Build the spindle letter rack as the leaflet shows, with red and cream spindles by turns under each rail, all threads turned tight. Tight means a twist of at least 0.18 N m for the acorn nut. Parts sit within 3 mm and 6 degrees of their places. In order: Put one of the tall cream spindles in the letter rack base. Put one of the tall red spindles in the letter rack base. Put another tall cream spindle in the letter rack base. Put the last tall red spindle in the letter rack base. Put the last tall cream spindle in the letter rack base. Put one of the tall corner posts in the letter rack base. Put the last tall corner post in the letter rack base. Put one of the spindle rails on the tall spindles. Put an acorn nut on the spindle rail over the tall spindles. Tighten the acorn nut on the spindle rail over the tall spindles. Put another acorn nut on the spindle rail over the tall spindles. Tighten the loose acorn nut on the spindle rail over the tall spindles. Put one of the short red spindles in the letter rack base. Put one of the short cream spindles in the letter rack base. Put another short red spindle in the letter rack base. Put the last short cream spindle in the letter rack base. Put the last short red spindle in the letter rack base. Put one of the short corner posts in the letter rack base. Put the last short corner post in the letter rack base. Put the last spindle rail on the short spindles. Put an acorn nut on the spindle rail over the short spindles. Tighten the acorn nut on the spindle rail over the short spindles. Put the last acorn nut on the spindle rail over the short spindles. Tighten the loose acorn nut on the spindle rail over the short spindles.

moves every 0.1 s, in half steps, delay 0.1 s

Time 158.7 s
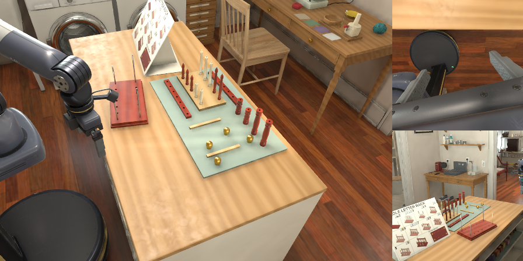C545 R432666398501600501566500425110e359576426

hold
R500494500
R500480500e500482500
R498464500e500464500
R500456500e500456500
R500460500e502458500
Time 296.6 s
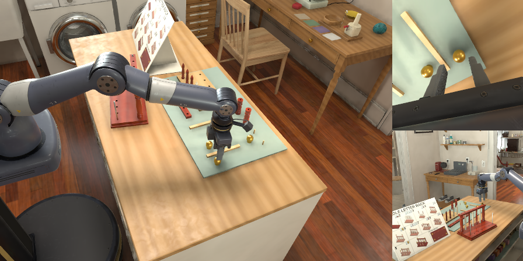C545 R528707425500600500516500401041e446625426

R498510499
R497510501
R498508499
R498508499
R498510499
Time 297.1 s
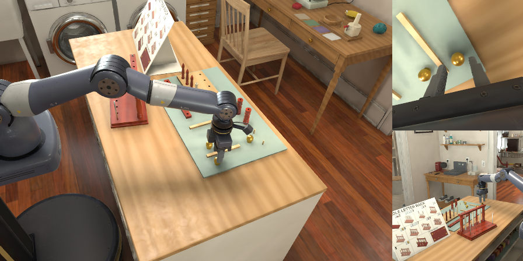C545 R528710425500600500516500401041e447626426

R497510501
R497510501
R497510501
R500510500
R500508500
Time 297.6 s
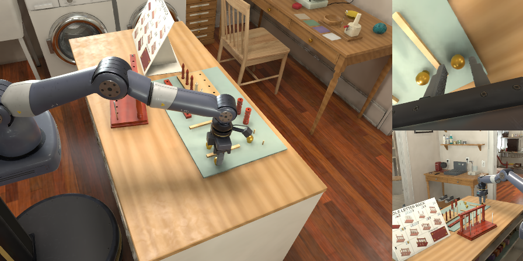C545 R528713425500600500516500401041e447628426

R498508499
R498508499
R498510499
R498510499
R497508501
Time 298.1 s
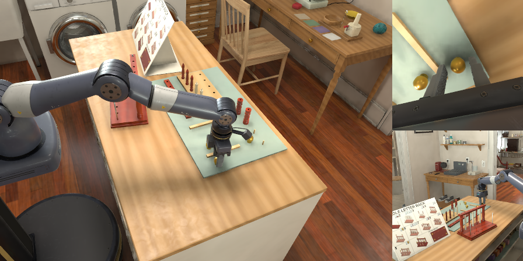C545 R528716425500600500516500401041e448630426

R497504501
hold
hold
R498498499500500500460
R498498499500500500460
R498500499500500500460
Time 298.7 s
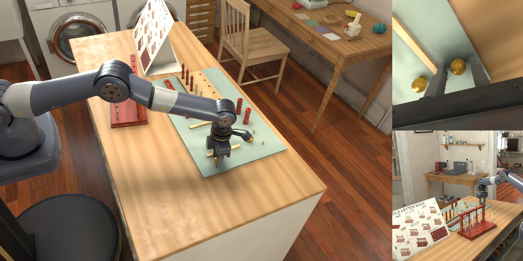C545 R528717425500600500516500401040e448631426

hold
hold
hold
R498496499
R498488499
R495476501500498500500
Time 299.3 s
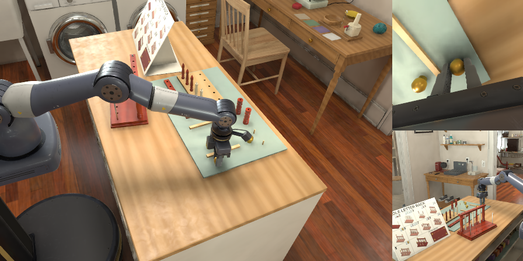C545 R528717425500600500516500401025e448631426

R481454510500486500500
R464434523500474500500
R446438545500466500500
R437454565500464500500
R438466575500464500500
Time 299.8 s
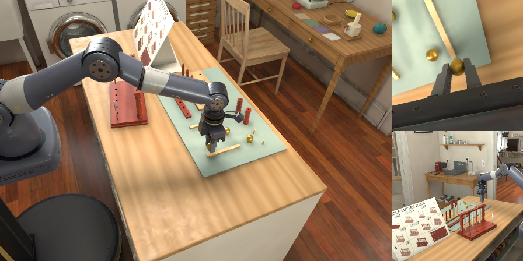C545 R520704433500600500536500407025e442615428

R437470577502464501500
R435472580502464501500
R436472578500464500500
R437472577500464500500
R438472575502464501500
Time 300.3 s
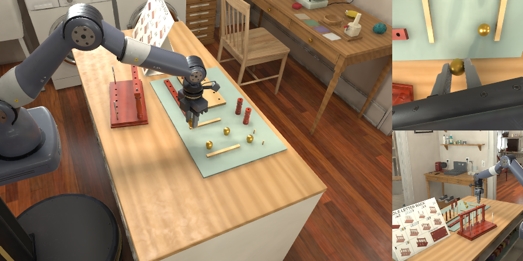C545 R503696455501600500566499425025e430598439

R436472578501464503500
R436472578500464500500
R436472578500464500500
R437472577502464501500
R437472577502464501500
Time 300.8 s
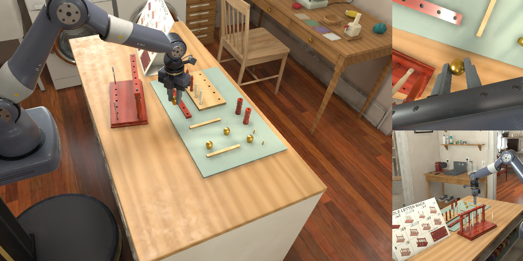C545 R484688479500600500589500455025e417587450

R437472577502464501500
R437472577500464500500
R436472578500462500500
R436472578501462503500
R438472575501464503500
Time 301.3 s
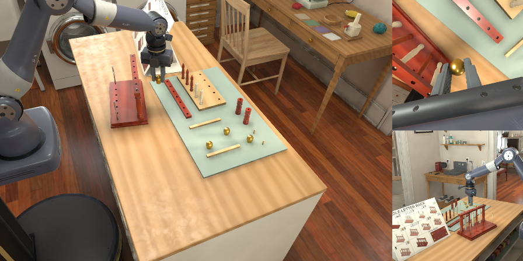C545 R469682500500600500599500486025e408583457

R438472575500466500500
R436470578500464500500
R437472577502464501500
R437472577502464501500
R440472576502464501500
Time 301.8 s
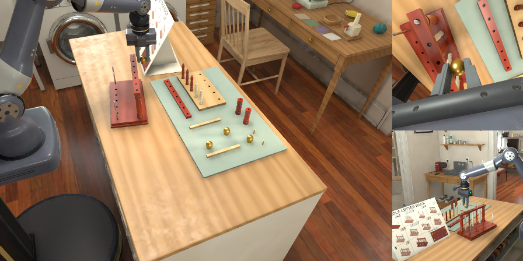C545 R451674524500600500597500524025e398582466

R441474574502464501500
R451488557502472501500
R463500541500480500500
R482504519500490500500
hold
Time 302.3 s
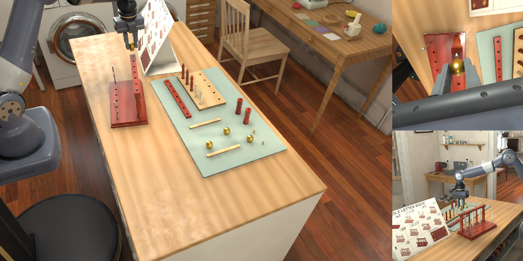C545 R440671539499600500589500545025e394584473

hold
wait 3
R500498496
hold
hold
hold
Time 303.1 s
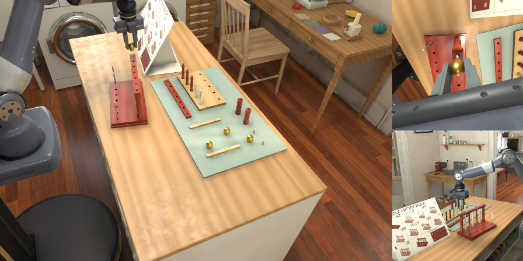C545 R440671539499600501589500545025e393584473

R499500497
R499504497
R499508497
R500510496
R500510496
R499510497
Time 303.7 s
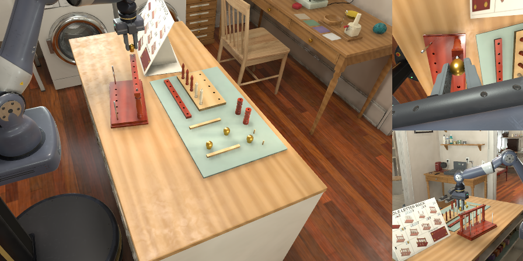C545 R440674539499600501589500545025e394585473

R499510497
R499510497
R499508497
R499508497
R499508497
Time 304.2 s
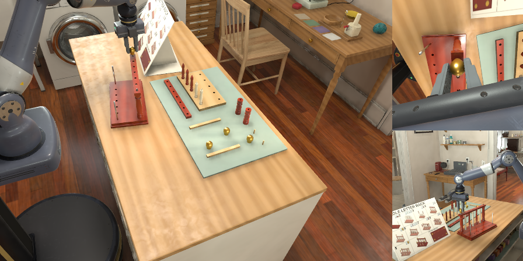C545 R440677539499600501589500545025e394585474

R499508497
R499506497
R499498497
hold
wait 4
R501498498500534500500
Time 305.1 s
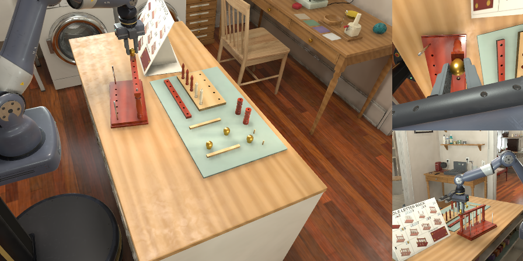C545 R440678538499600501589500545025e395586474

R501498498500572500500
R501498498501592498500
R501498498498602499500
R501498498500606500500
R501498498501610498500
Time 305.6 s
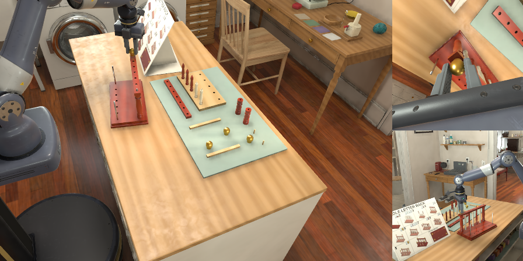C545 R440678538499600500596501472025e395586475

R501498498501610498500
R501498498501610498500
R501498498499610497500
R501498498499608497500
R501498498501608498500
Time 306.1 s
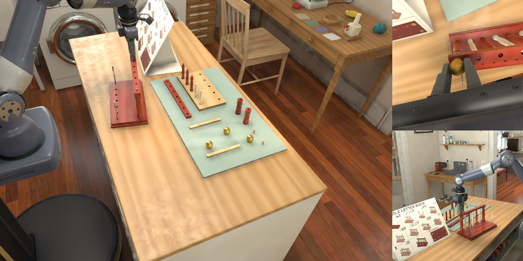C545 R440678539499600500524500403025e395586475

R501498498500608500500
R501498498500608500500
R501498498501610498500
R501498498499606497500
R501498498499610497500
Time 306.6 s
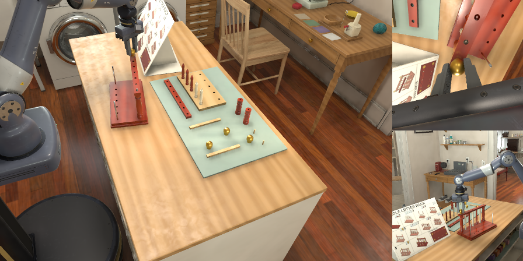C545 R440678539499600500429500430025e395586475

R499498497501610498500
R499498497501606498500
R499498497501596498500
R499498497501582498500
R499498497501548498500
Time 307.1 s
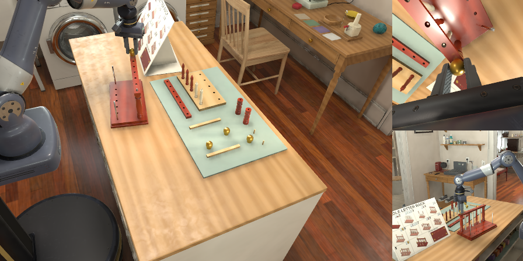C545 R440678539499600500402499520025e395586475

R499498497501516498500
hold
hold
R499498497500500500510
R499498497500500500506
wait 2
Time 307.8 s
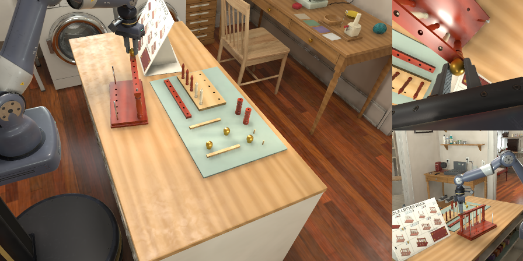C545 R440678539499600500406499533027e395586475

hold
hold
R499498497500492500500
R499498497500458500500
R499498497500422500500
R500498496500402500500
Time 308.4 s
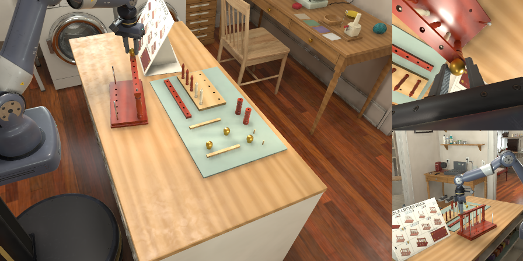C545 R440678539499600500401499512031e394586475

R500498496500394500500
R499498497500392500500
R499498497500390500500
R499498497499392502500
R499498497499392502500
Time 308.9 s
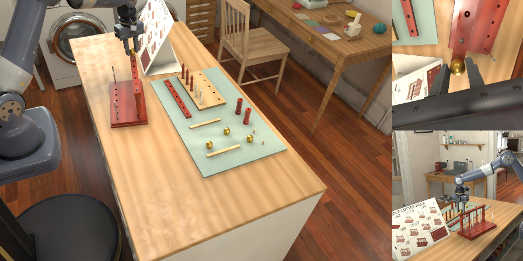C545 R440678539500600500430500429031e394586475

R501498498502392501500
R499498497502390501500
R499498497500390500500
R499498497500390500500
R499498497499392502500
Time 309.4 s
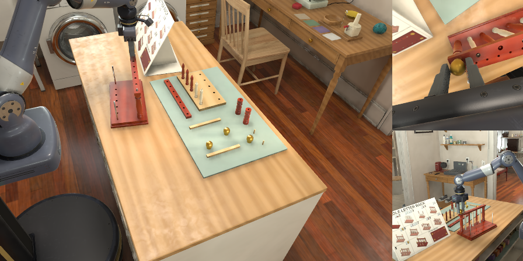C545 R440678539500600500536500407031e394586475

R499498497499394502500
R499498497500392500500
R499498497500390500500
R499498497500392500500
R499498497502390501500
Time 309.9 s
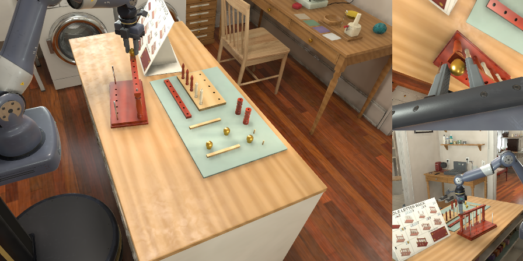C545 R440678539500600500596500473031e395586475

R500498496502392501500
R500498496500392500500
R499498497500392500500
R498498499500394500500
R499498497500392500500
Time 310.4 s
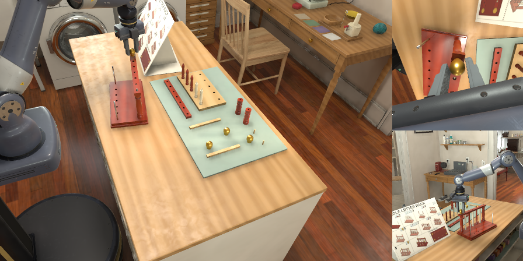C545 R440678539499600500572500569031e395586475

R499498497500390500500
R499498497500392500500
R499498497500392500500
R499498497500396500500
R500498496500408500500
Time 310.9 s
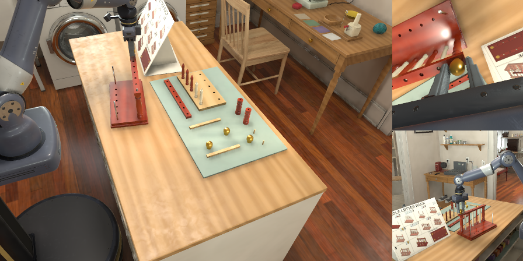C545 R440678539500600500478500597031e394586475

R500498496502444501500
R499498497502482501500
hold
R499498497500500500469
hold
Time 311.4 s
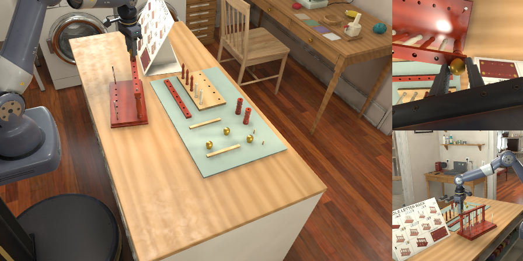C545 R440678539499600500438499578030e395586475

hold
hold
R499498497500508500500
R499498497500542500500
R499498497500578500500
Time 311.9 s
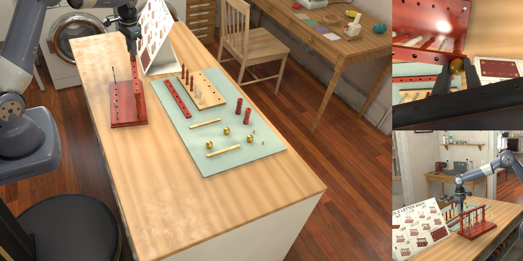C545 R440678539499600500443499582025e395586475

R499498497500598500500
R499498497500604500500
R499498497500608500500
R499498497498608499500
R499500497498608499500
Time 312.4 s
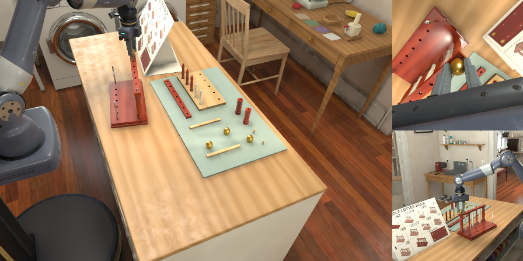C545 R440678539499600500535500594025e395586475

R499500497500608500500
R499498497500606500500
R499498497500608500500
R499498497501608498500
R499498497498608499500
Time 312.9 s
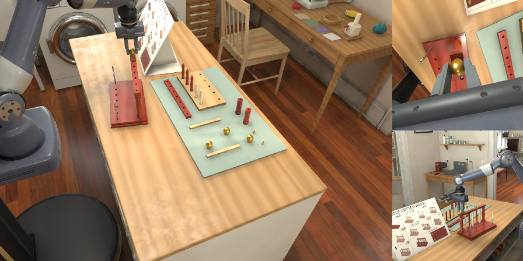C545 R440678538499600500598501518025e395586475

R501500498500608500500
R501500498501610498500
R501500498501608498500
R501498498501608498500
R501498498501608498500
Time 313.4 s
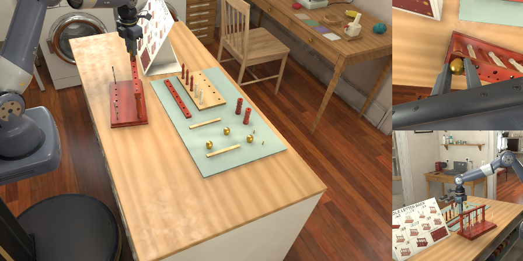C545 R440678538499600500557501418025e395586475

R501498498499608497500
R501500498498610499500
R501498498500608500500
R501498498501610498500
R501498498499606497500
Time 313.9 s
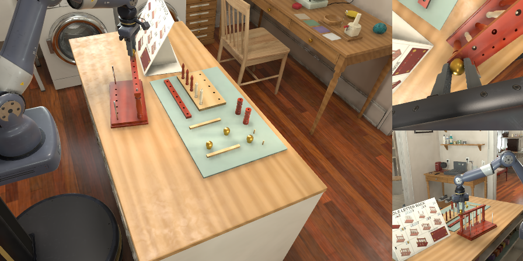C545 R440678539499600500468500405025e395586475

R501498498500608500500
R501498498501608498500
R499498497501606498500
R499498497501608498500
R499498497500604500500
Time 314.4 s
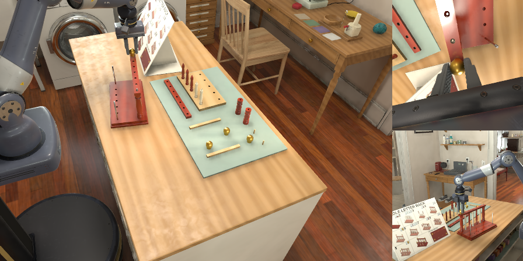C545 R440678539499600500402499478025e395586475

R499498497500594500500
R499498497501556498500
R499498497500518500500
hold
hold
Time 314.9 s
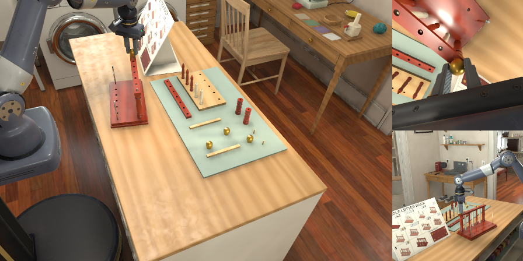C545 R440678539499600500405499533025e395586475

R499498497500500500510
R499498497500500500506
hold
hold
R499498497500494500500
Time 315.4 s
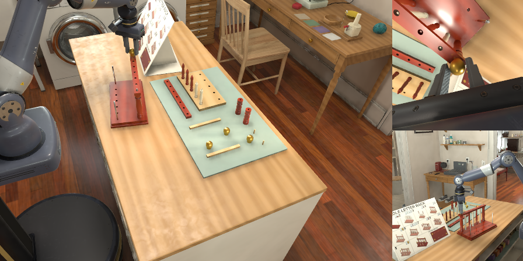C545 R440678539499600500405499533031e395586475

R499498497500460500500
R499500497500422500500
R500500496500400500500
R500498496500396500500
R499496497502394501500
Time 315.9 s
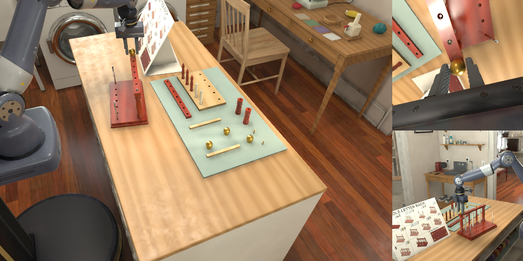C545 R440678539499600500404499473031e395586475

R499498497502392501500
R499498497500392500500
R499498497500390500500
R499498497500392500500
R500498496500392500500
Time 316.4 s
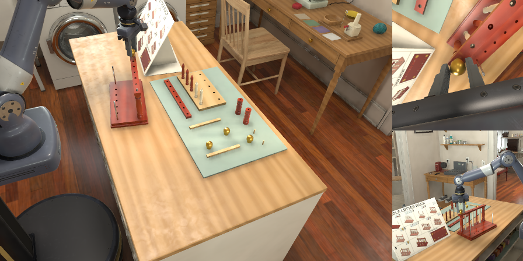C545 R440678539500600500485500401031e394586475

R499498497499392502500
R499498497499390502500
R499498497502390501500
R499498497502392501500
R499498497500392500500
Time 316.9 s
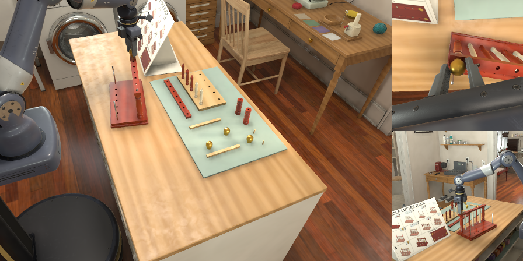C545 R440678539499600500577501437031e395586475

R499498497500392500500
R499498497500392500500
R499498497500394500500
R499498497500392500500
R499498497500390500500
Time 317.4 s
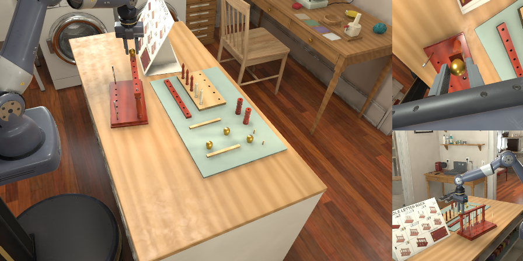C545 R440678539500600500594500534031e395586475

R499498497500392500500
R499498497500394500500
R499498497500390500500
R499498497500390500500
R499498497500392500500
